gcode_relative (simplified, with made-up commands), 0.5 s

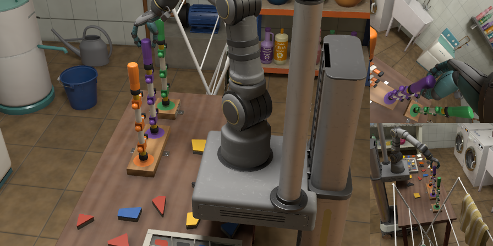R 389 -274 369, -1 0 -100, 99 -15 -1, 32, tips 13 17 104, 21 62 106, 5 62 105. Base. Camera -20 1079 1069, 18 -79 -58, -98 -19 -4

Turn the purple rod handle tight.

G91 G1 X0.2 Y-0.4 Z0.7 A-0.2 B0.3 C55.4 S32.1
